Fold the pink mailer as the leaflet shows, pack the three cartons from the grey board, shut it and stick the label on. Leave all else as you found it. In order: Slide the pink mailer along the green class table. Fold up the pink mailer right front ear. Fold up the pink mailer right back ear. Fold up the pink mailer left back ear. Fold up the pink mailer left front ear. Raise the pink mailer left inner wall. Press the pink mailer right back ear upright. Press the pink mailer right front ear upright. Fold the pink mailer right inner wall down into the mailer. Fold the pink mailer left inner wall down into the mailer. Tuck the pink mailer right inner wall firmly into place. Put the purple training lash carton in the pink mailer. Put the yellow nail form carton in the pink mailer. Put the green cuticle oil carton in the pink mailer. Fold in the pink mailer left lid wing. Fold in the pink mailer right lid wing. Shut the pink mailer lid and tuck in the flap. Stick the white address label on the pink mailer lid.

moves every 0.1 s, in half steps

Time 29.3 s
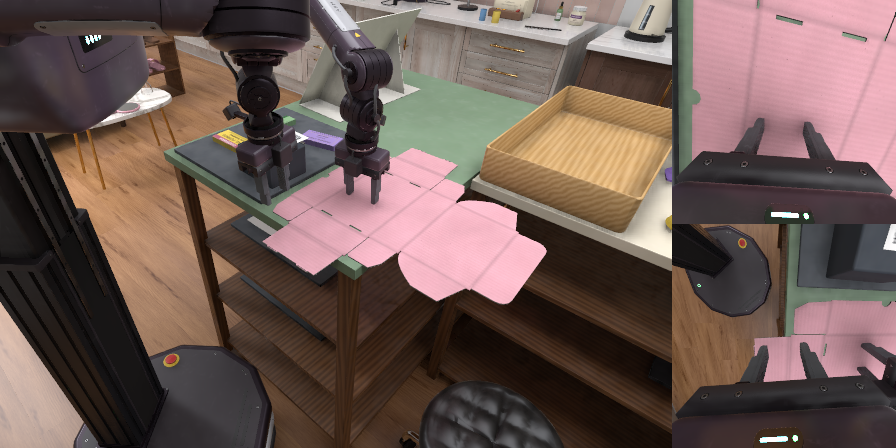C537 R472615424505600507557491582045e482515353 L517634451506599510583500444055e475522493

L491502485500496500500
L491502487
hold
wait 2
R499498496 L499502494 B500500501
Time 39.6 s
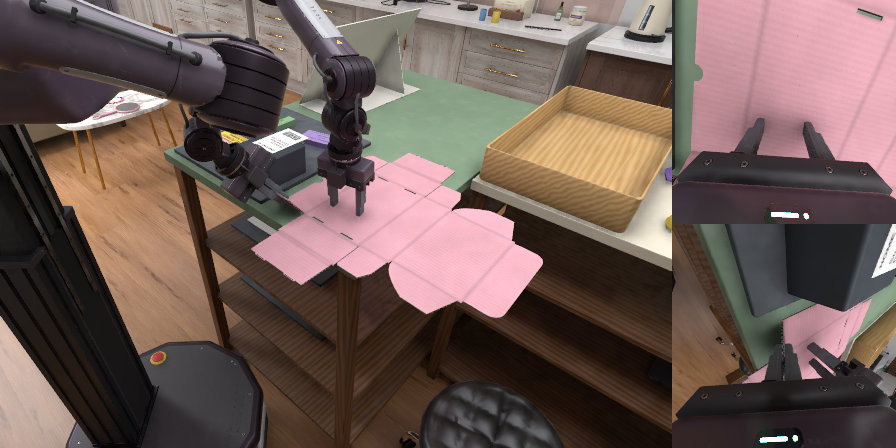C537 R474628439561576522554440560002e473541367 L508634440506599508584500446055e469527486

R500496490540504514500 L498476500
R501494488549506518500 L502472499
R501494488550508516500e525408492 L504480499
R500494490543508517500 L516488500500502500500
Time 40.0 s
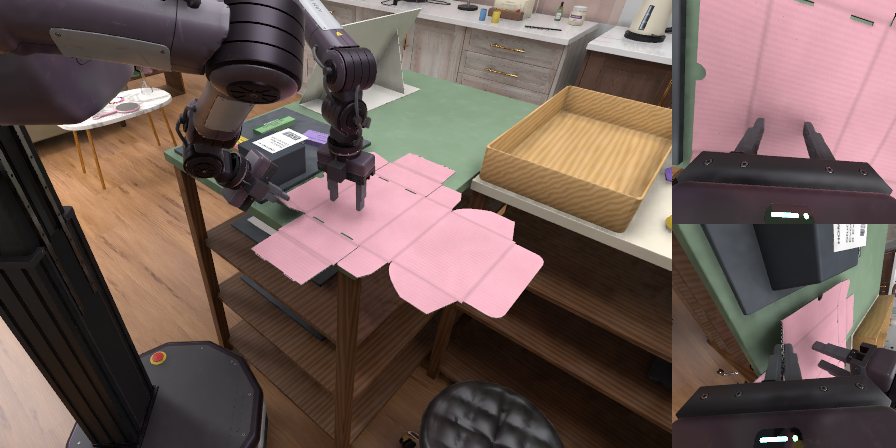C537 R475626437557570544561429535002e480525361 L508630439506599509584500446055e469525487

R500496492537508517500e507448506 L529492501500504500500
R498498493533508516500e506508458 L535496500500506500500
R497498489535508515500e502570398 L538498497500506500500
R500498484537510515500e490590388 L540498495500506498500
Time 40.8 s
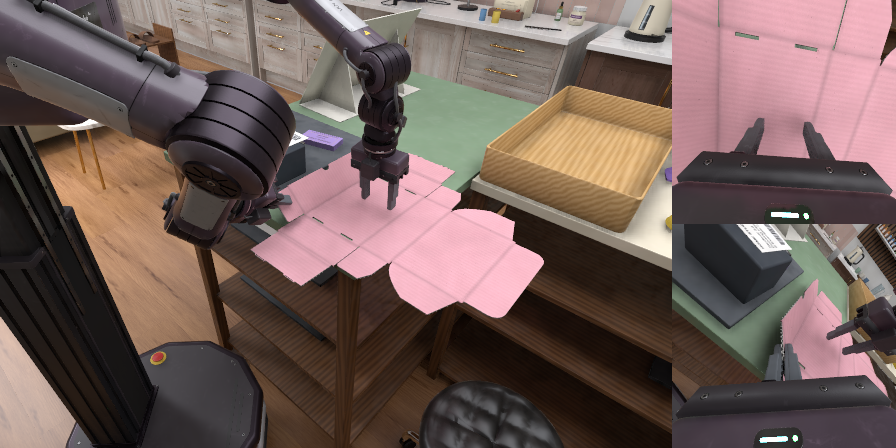C537 R476624432552548570578439484002e475542335 L526629439506600508579500439055e473524477

R502498482543522527500e451560430
R502498484540522528500e448554436
R502498484540522530500e444550441 L498498500
R504498484538522532500e443544447
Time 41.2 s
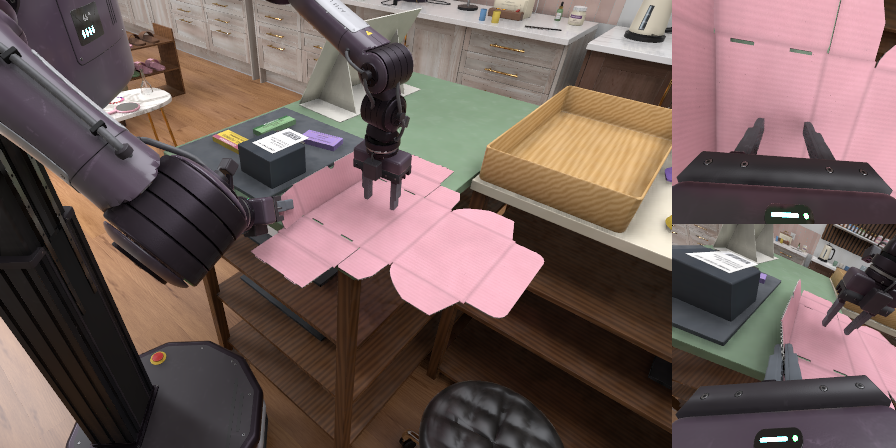C537 R478624429556535575582465455002e464555322 L527629439506599508579500439055e473524477

R506500485535524533500e443538455
R506500485533524535500e454528468
R503500486530522536500
R505500487529518540500
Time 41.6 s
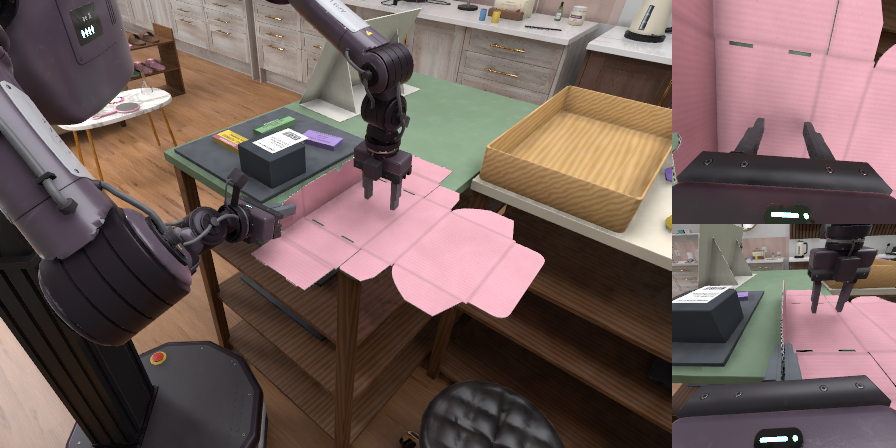C537 R479623425561530574577499437002e454562314 L527629439506599508579500439055e473524476

R507502487529516542500
R507504487526516544500
R507504487526514544500
R507504487524514545500e499484477
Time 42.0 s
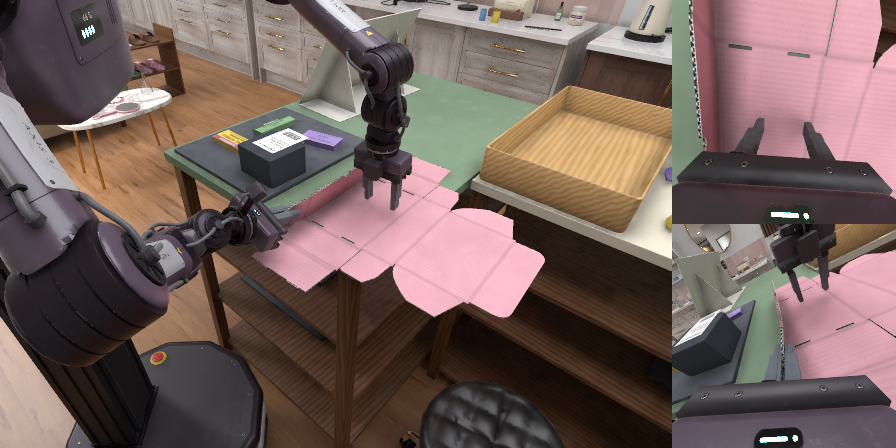C537 R482624423560533573564536432002e451561309 L527629439506599508579500439055e473524476

R507504487524514547500e503480478
R507504489524512547500e501482478 L498498501
R508506492522512546500e501482480
R508506494520512546500
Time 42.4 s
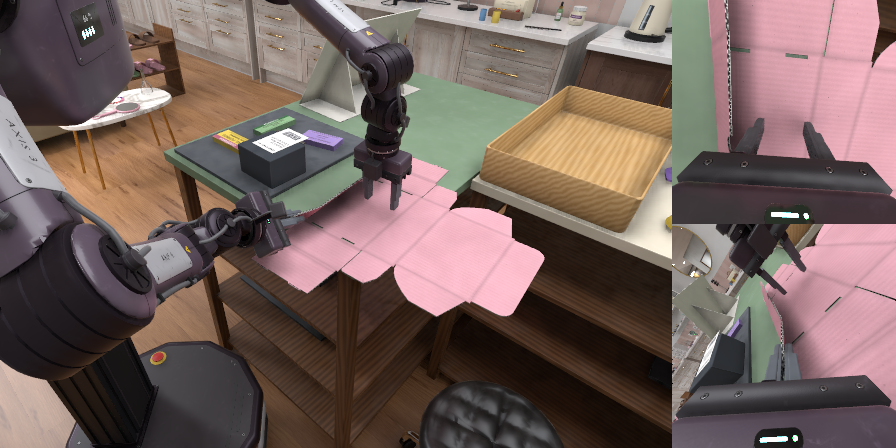C537 R484625420554540574538566436002e451558305 L527629439506599508579500439055e473525477

R505504497512506528500
R496500501496496491500
R490498506484488465500
R487494509478486454500
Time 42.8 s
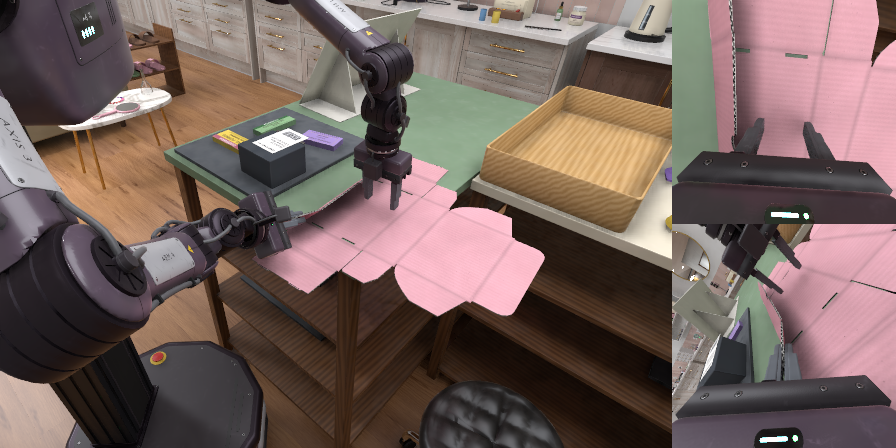C537 R484625420554540574541565436002e450558304 L527629439506599508579500439055e473524477

R485492509477484451500e509510521
R485494509475484453500e513506522
R485494511474486456500e511506521
R485496509472486456500e509508521
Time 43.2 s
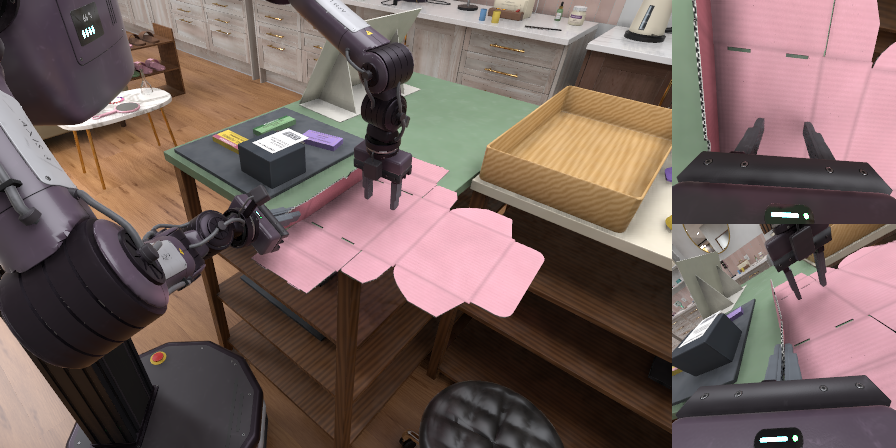C537 R481624422558533574567532433002e452560309 L527629439506599508579500439055e473524477

R485496511470486456500e509508521
R485498511469486457500e509508523
R483500510469486459500e500512516 L496504501
R485500511467488459500e491516512 L493516504
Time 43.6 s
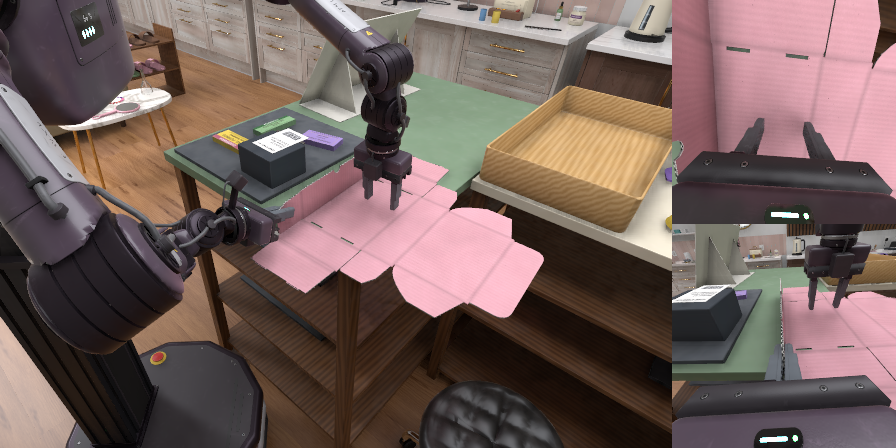C537 R478624424561531573578492438002e453562313 L527629439506599508579500439055e473525477

R487500509473490467528e493512513 L492522506
R493498504488494483500 L495518503
L498516500
L498514500
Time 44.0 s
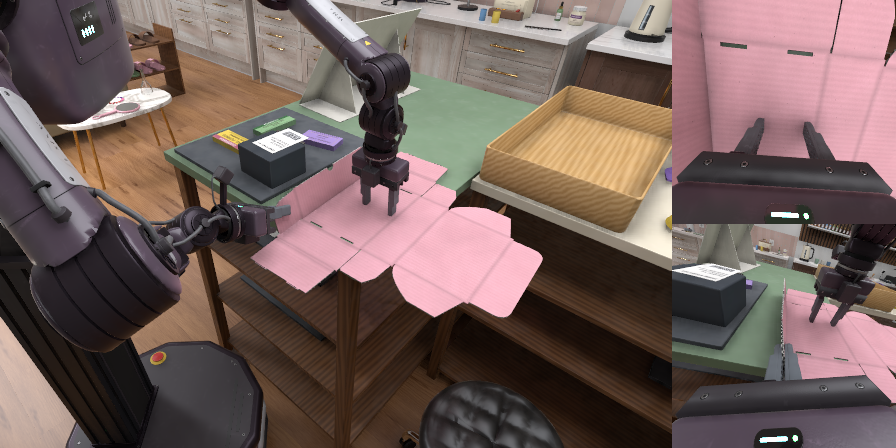C537 R477624425562531572578472444002e452564315 L526634440506599508579500439055e472527476

R487490486 L498512501
R463476458e471492452
R462470435503502511510e465476425
R495472429510508535500e484442416
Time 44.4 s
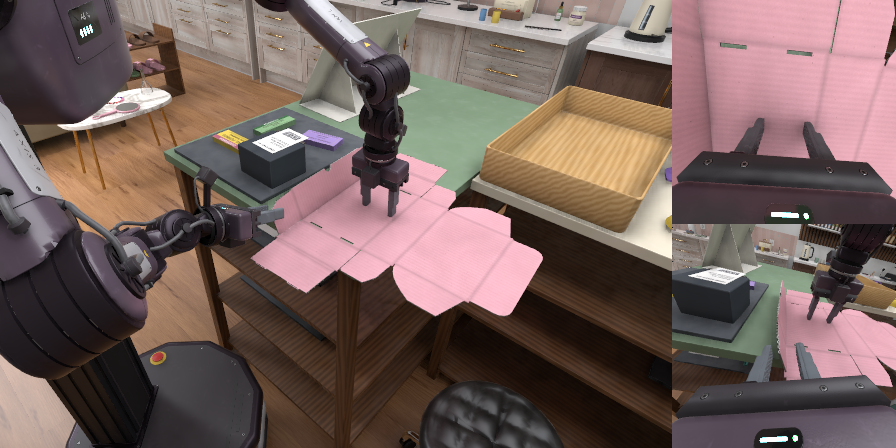C537 R471620417562533572579476443033e447561305 L526634440506599508579500439055e472528475

R527478431515512557505e498412415
R548484431516514568500e497396419
R553488435517514574504e492394430
R555486435516514576500e487404445
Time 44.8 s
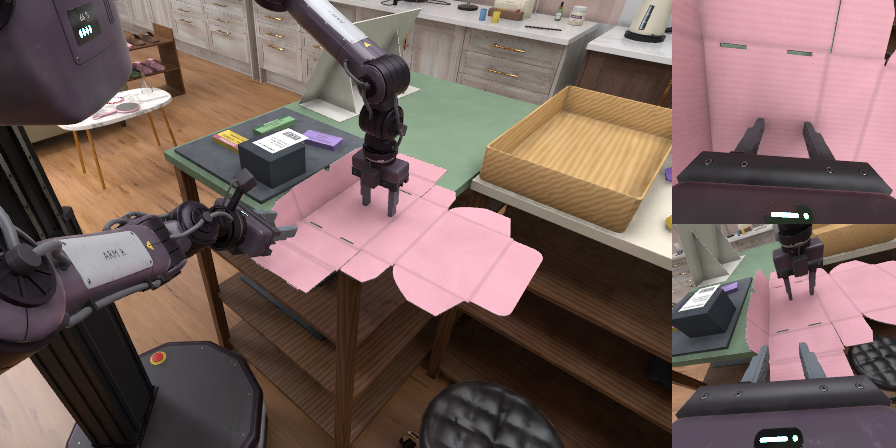C537 R479616402548551571573521435042e446541288 L526634440506599508579500439055e472527475

R556492440513518573503e492426465
R557504450504522567500
R560516463492526558500
R563532478473532543500
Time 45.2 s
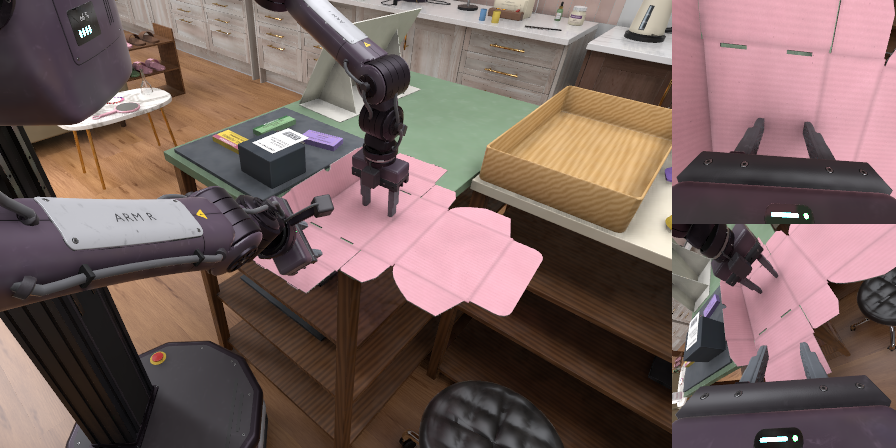C537 R492617390530569566542553426045e447530284 L526634440506599508579500439055e472527475

R566542489459536533500
R566546498454538530500e597506590
R552536498461530523500e582502586
R527516500481516512500e541500549
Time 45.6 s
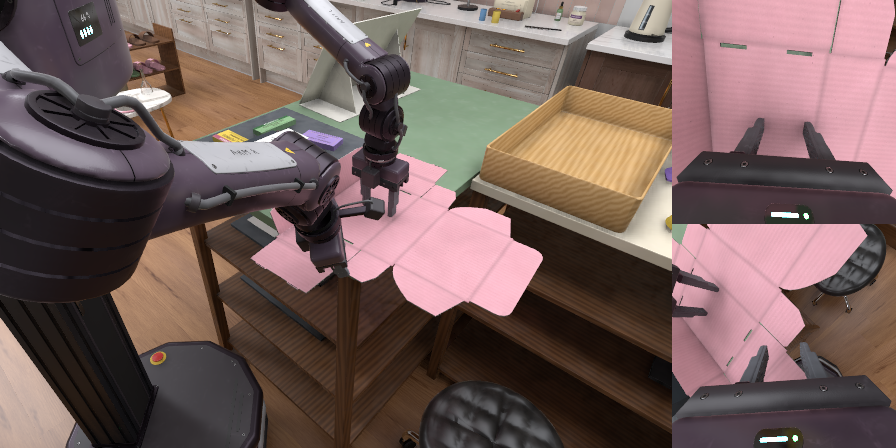C537 R506626389525590535510534406045e465530300 L526634440506600508579500439055e472527476

hold
hold
hold
hold
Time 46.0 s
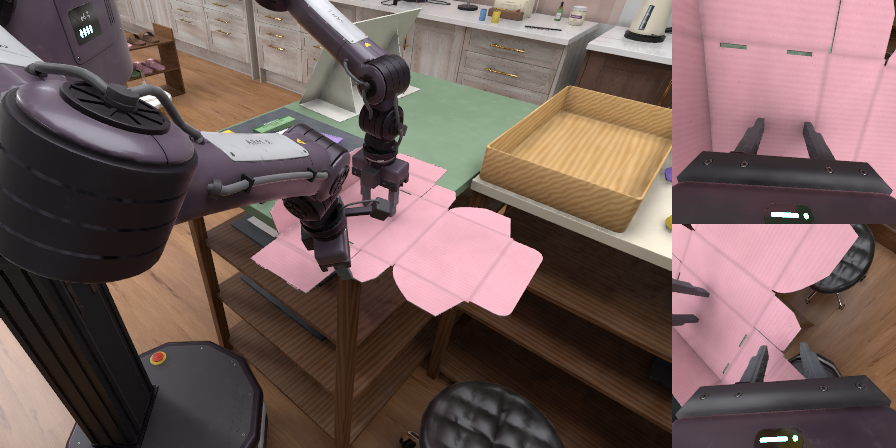C537 R506627388525591532507532405045e466530302 L526634440506599508579500439055e472527475

hold
R501500504
R501500506
hold
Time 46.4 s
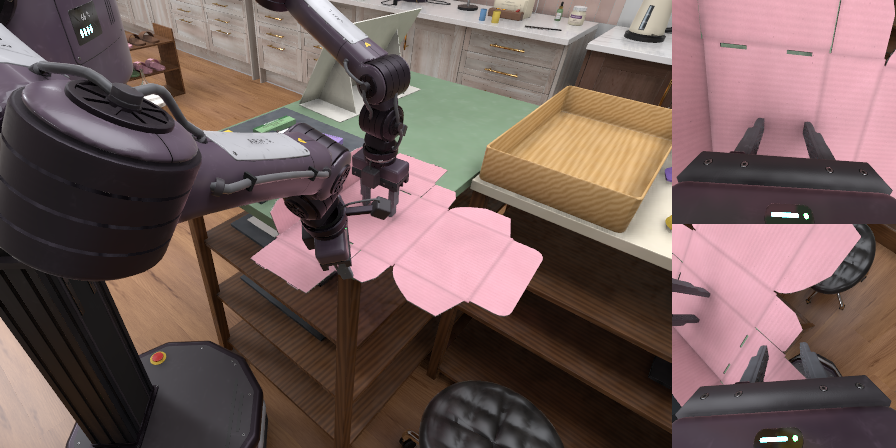C537 R506627389525591532508532405045e466531303 L526634440506599508579500439055e472527475

hold
R501524502
R501546504500502500500
R501540504
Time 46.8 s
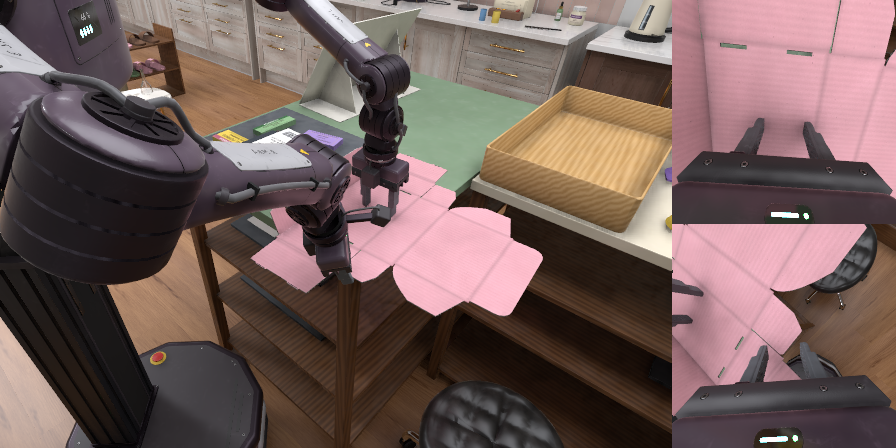C537 R507632390525591532507532405045e466533304 L526634440506599508579500439055e472527475

R503522505
R506508508
R507500512
R506492510
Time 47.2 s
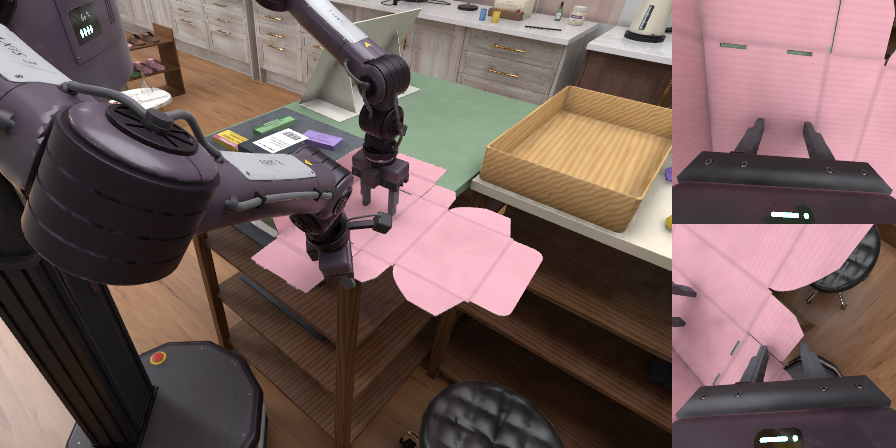C537 R508635391525591532507532405045e467535307 L526634440506599508579500439055e472527475

R505484505
R507474504501498502500e508484502
R513466505504496507500e510478502
R520460511512492511500
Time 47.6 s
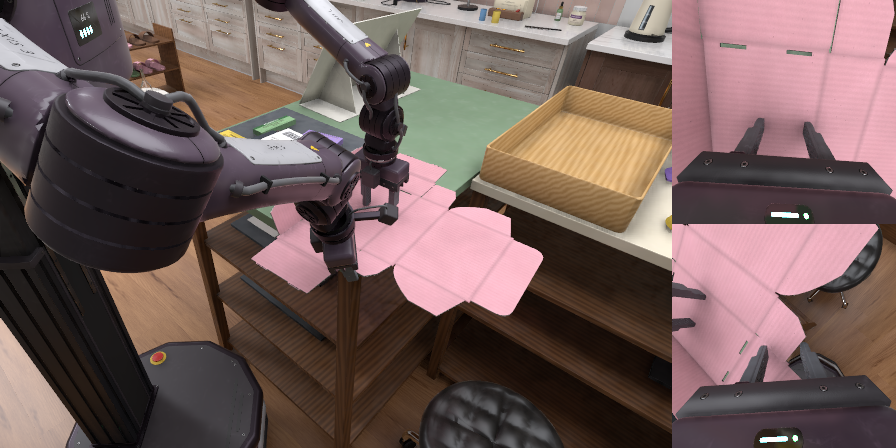C537 R509630392522592534507533406045e468532307 L526634440506599508579500439055e472527475

R525458514521488515500
R527470517531496524500
R529484517539508534500
R527496517543518543500
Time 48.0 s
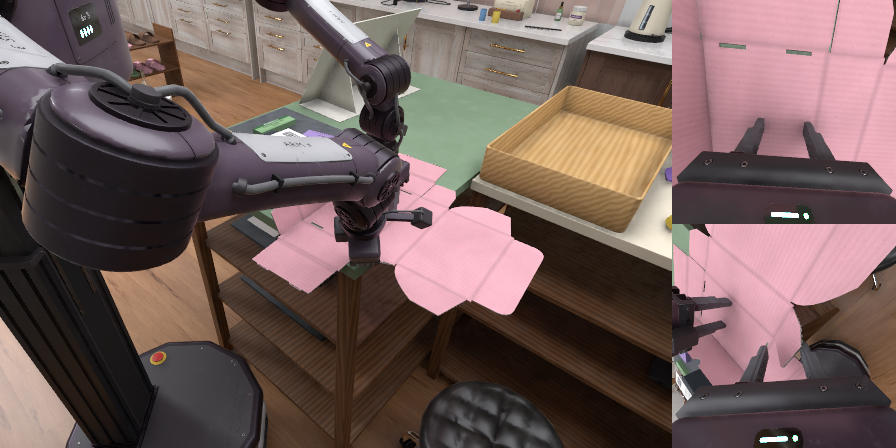C537 R515624395505584553500553416045e468533306 L526634440506599508579500439055e472527475

R525504516546526546460
R523508514548530549460
R520510511544530546460
R510510502526518527500
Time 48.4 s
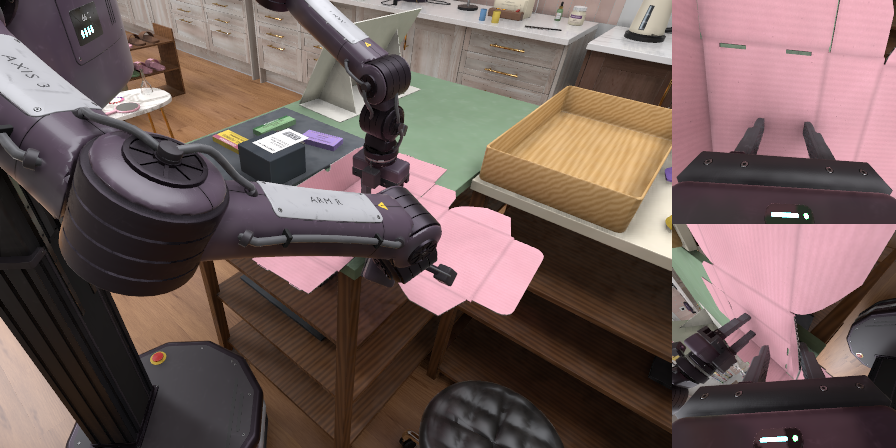C537 R521626398492560579461571442033e466543311 L526634440506599508579500439055e472527476

R495514495508506508467
R491512494
R491512494
R492506498
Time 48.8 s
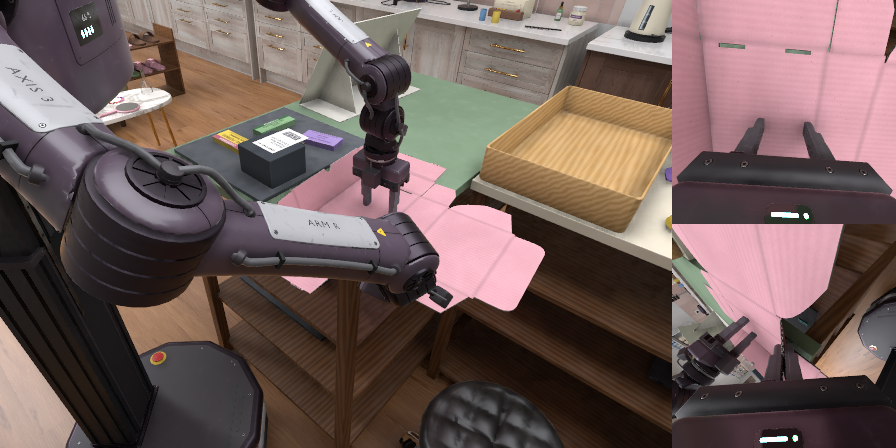C537 R520629396492557582457572446003e465546311 L526634440506599508579500439055e472527476

hold
hold
hold
hold
R493498502493498480500e495490480 L488472507496500499500
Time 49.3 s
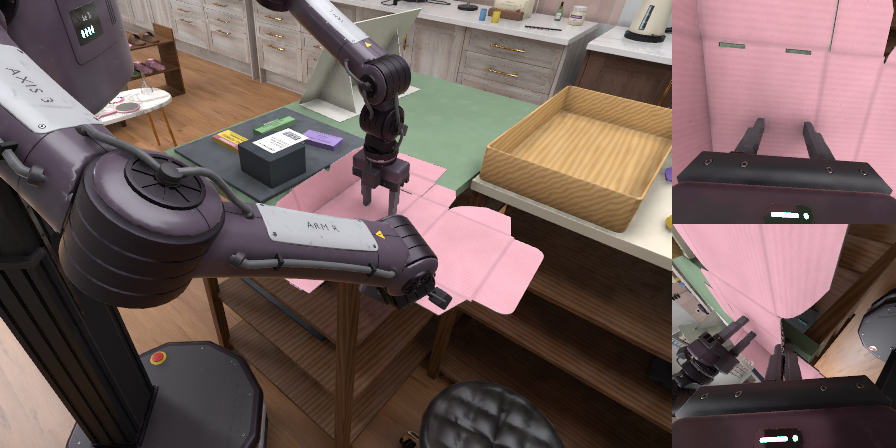C537 R519629395492556582457572446002e465546311 L526634440506599508579500439055e472527476

R491494504487496460500 L480432514492500498500
R489490503485496451500 L471410524487500495500
R487490503483494451500 L459412531481500495500
R488490505483492451500 L451422541481500495500
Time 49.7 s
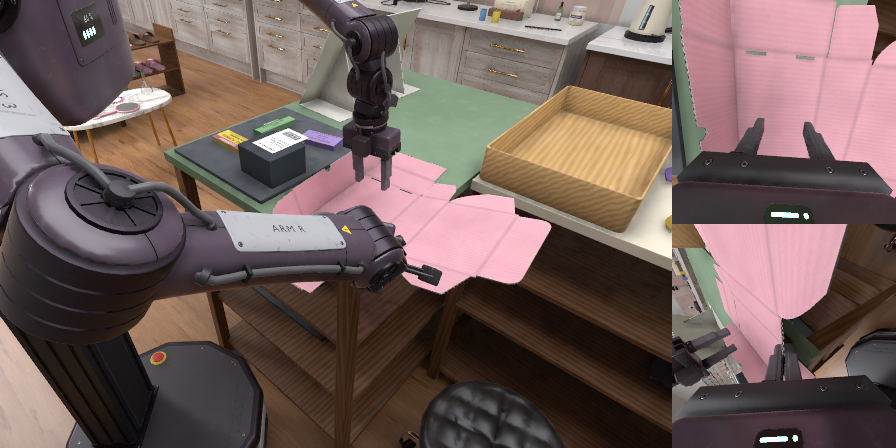C537 R518627396509563577484577439002e460543301 L520617444509600499579492439055e466518494

R488492505483490451500 L443436550483500494496e435468599
R488494505483488453500 L428458559485500492500e420476598
R488494505483486453500e495492488 L413476567490500491493
R486494505483486453500 L406486572492500492500
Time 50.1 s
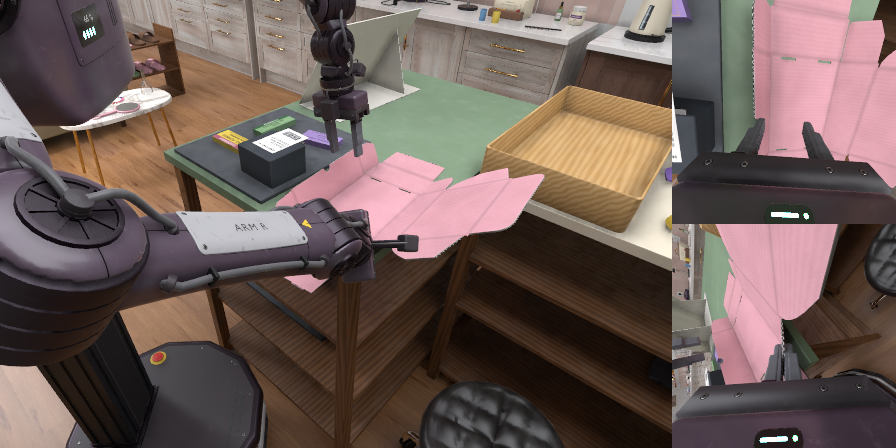C537 R516625398527564572517570431002e456542296 L505607457516598488578480440048e448513517

R486494505482486454500 L406488572492500492497
R486498505482484456500 L407490570492500492500
R489498503480480456500 L409492568492500490497
R489498503479478458500 L409492570492500490500
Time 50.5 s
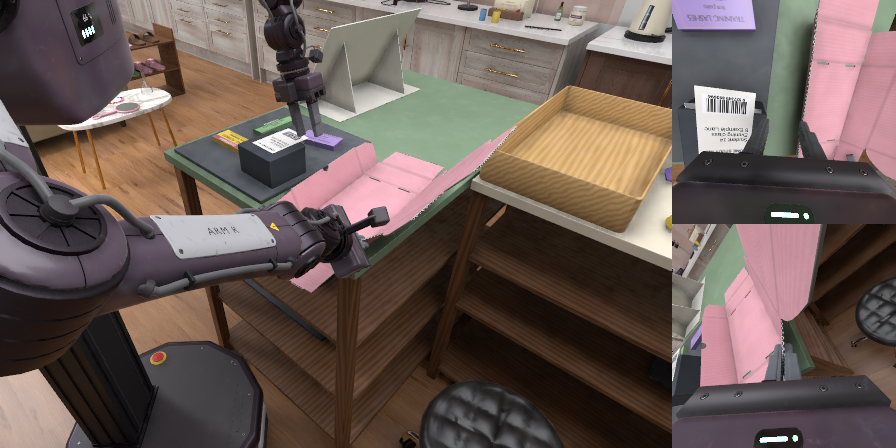C537 R514624399540562568546550427002e454542295 L485605472523596482576471442042e416514532

R489498503479478458500e505498503 L414490565492500492500
R489500503477476459500 L445494538495500495500
R491498504476476463500 L483498510
R493502504474476465500
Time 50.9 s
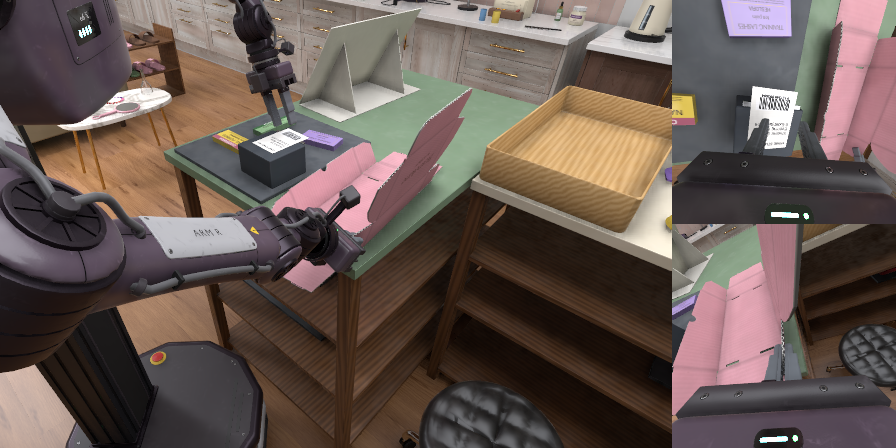C537 R511623400548558566570521431002e454541295 L472603481528594479574465443042e393514533

R493504504472476464500 L502500499
R488502505470478464500
R484500506467480465500
R486500507467482465500e519496517
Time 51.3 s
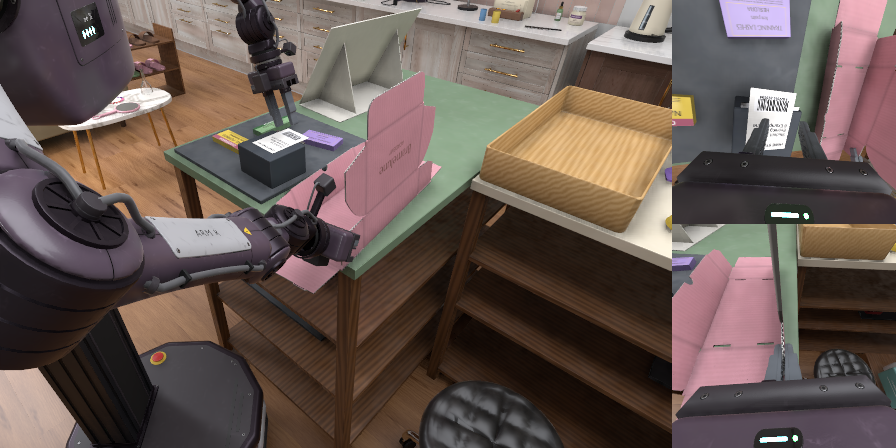C537 R510624401553557563581487443002e456542296 L473604481527594479574465443042e393514533

R488500507467482465500
R490502508465484467500
R492504508462486468500
R490506506462486468500
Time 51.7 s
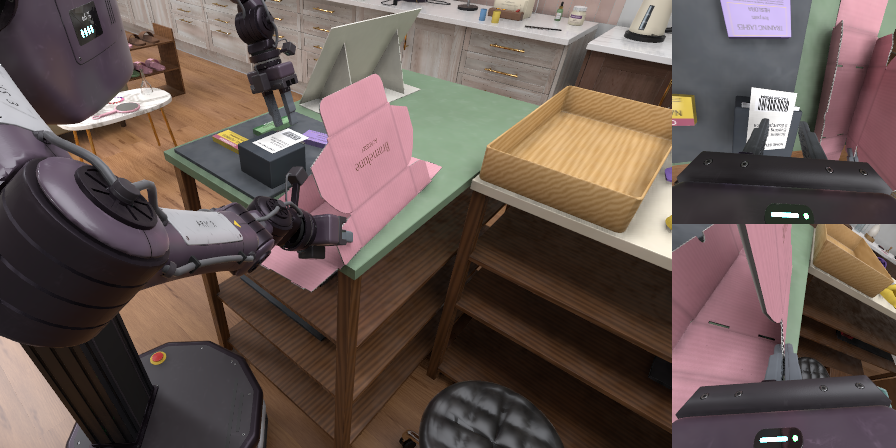C537 R507624403560557556580453462002e459542300 L473604482527594479575466443042e394514533

R488506505462488468500
R490504508460488470500e526508537
R490506508460488470500
R490508506462492468500e512528542
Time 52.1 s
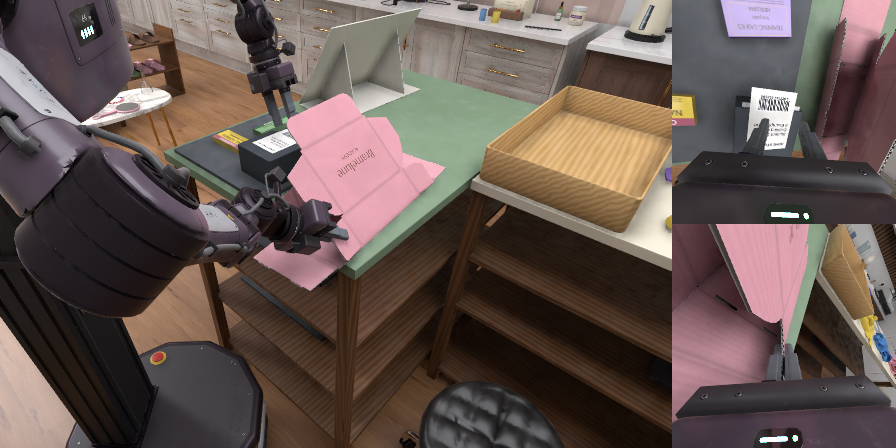C537 R505626405569556545568428486002e464544308 L473604482527594479574466443042e393514533

R488510505470496470500e493548537
R494508499494502492500e477536503
R502502492520508517500
R510500486534512529500
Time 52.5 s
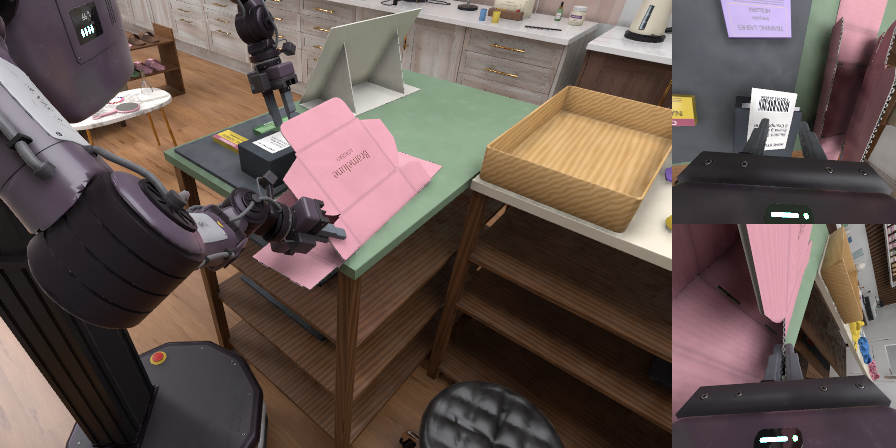C537 R505626406572554543564424487003e460550308 L473604482527594479574465443042e394514533

R510496486538510532500
R508496485539510532500
R507496487539512532500
R509498488537512536500
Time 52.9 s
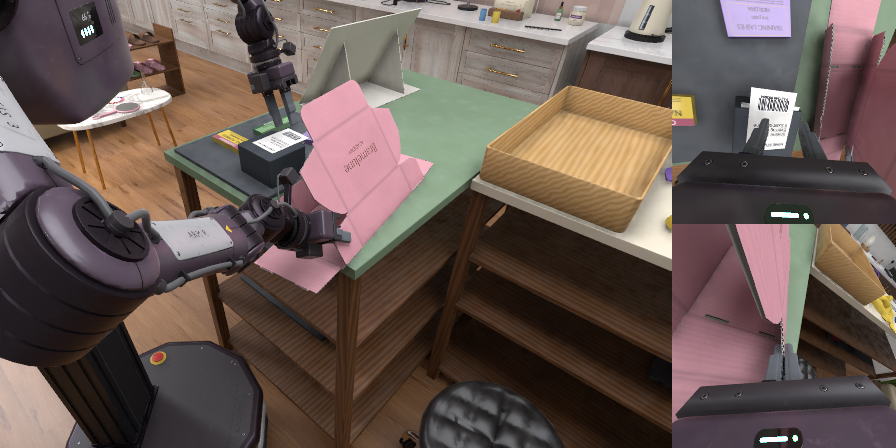C537 R507625404563557553578450462002e455548300 L473604481527594479574466443042e394514533

R510500486534514537500e492484482
R510502486534514537500e495488486
R512504486534514537500
R512506486532514539500
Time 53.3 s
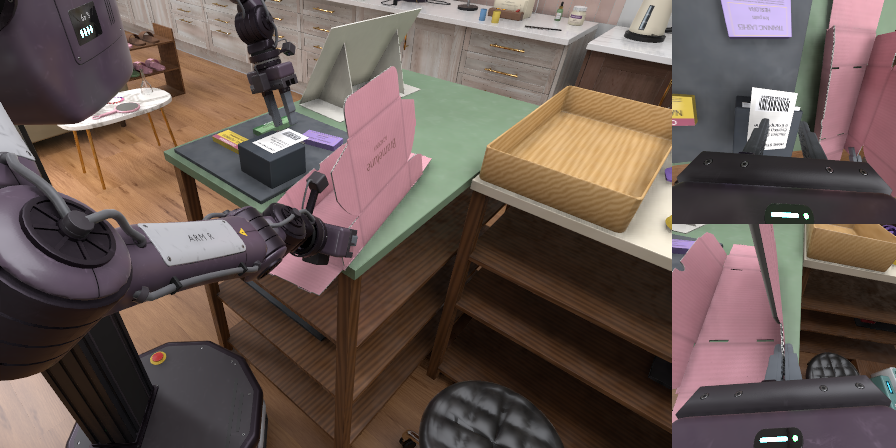C537 R510625402552558563583486445002e453545296 L473604482527594479574465443042e394514533

R510508486531514541500
R509510488531512541500
R507512489528512538528
R500510492517508523500
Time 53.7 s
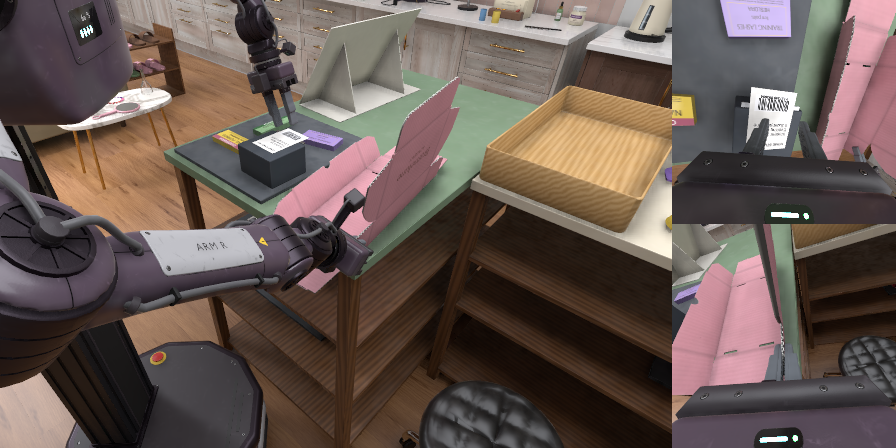C537 R513625399541556572576523439002e452545294 L473604481527594479574465443042e394514533

R495510497
R492510498500500502500
hold
hold
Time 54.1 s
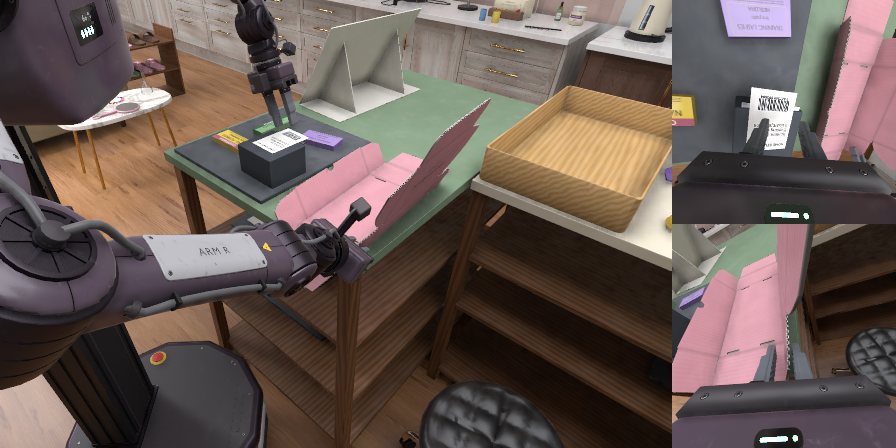C537 R512626399539556573574528439029e451545294 L473604481527594479575466443042e393514533

hold
hold
L503498495
L531500473
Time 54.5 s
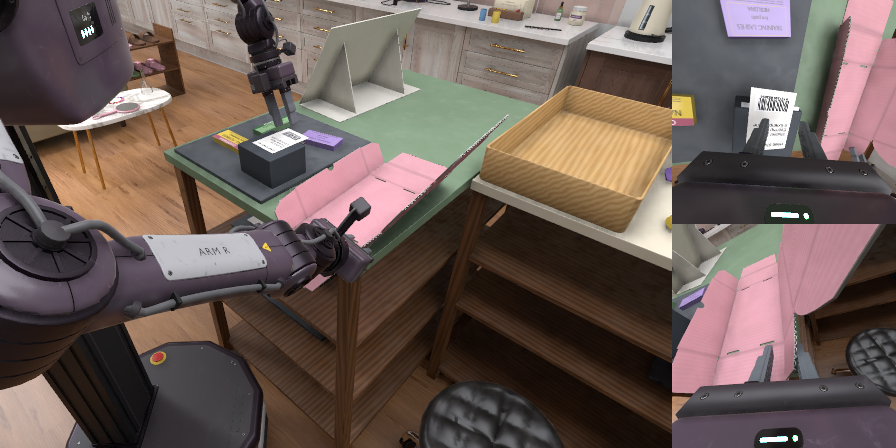C537 R512626399539556573574528439030e451545294 L473604481527594479575465443042e394514533

R497492495 L562502449499500498500
R485466470 L577506439497500497500
R471438443498498500506e466446446 L575510436497500497500
R461436447483490504500 L566524440499500496500
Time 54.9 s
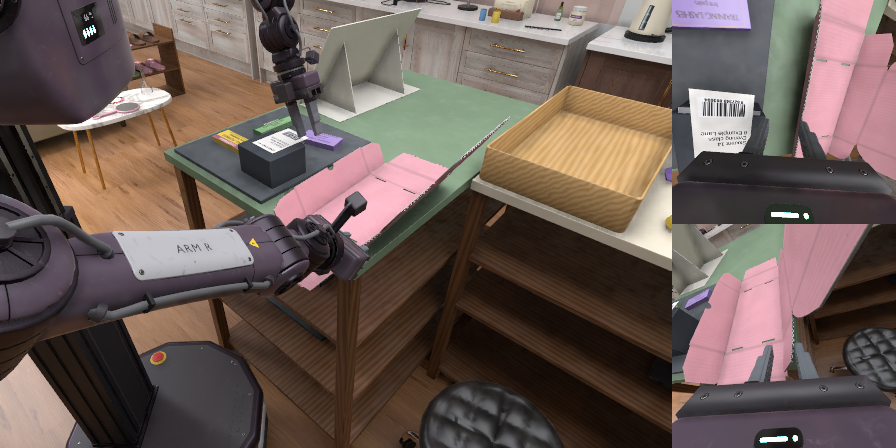C537 R510619393539557572574527439030e447539288 L489605469528593477574463444042e416514532

R461446466464482512516 L558534448499500496500
R468456480449476514500 L534526471e559504479
R470460487440472516510
R470460487436470517500
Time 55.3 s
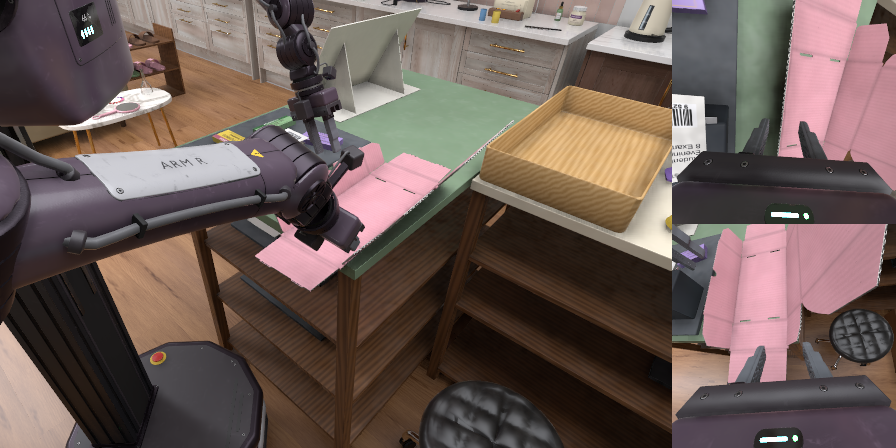C537 R502609387522582553582514445055e453527288 L498611462530593477573462444042e429515528

R473460483440472516500e589454573
R485474486463482509500e560466556
R493490494484494504500
hold
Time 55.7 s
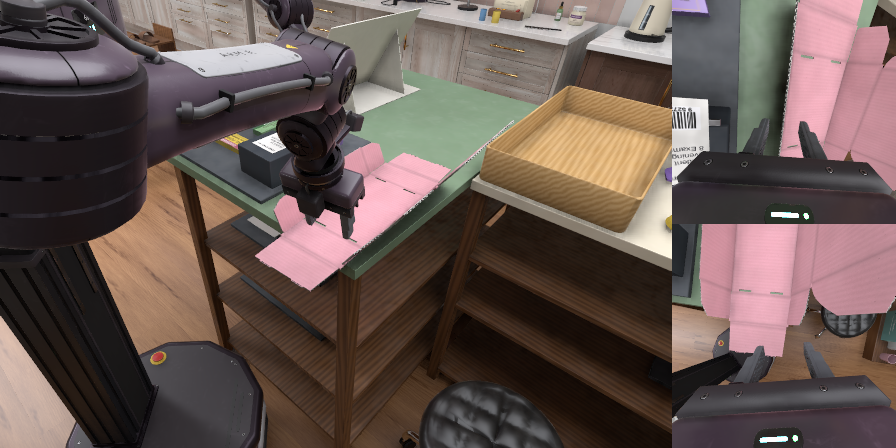C537 R499604385510595530588505453055e464521297 L497611463530592476573462444042e428515528

hold
hold
hold
R499498498
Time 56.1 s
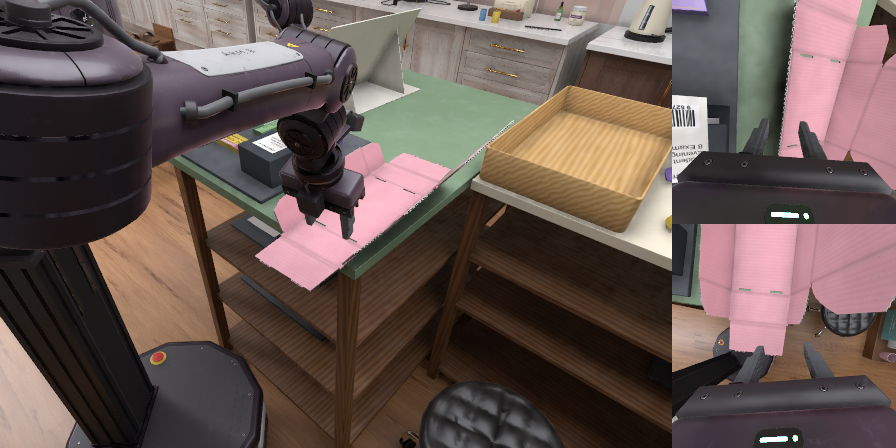C537 R499604384509595529588506453055e464521297 L497610462530592477573462444042e428515528

R497498497
hold
hold
hold
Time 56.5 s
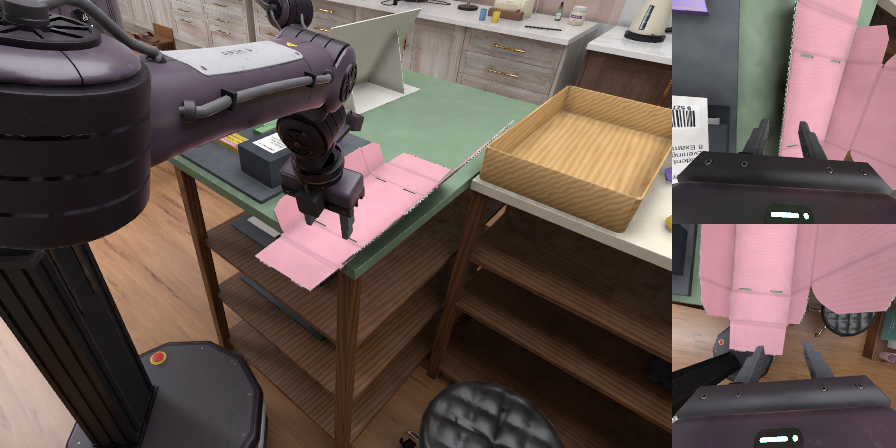C537 R499604384509595529588506453055e464521297 L497611462530592476573462444042e428515528

L515526498499502498500
L532552495497504495500
L529560491497504497500
L522552487
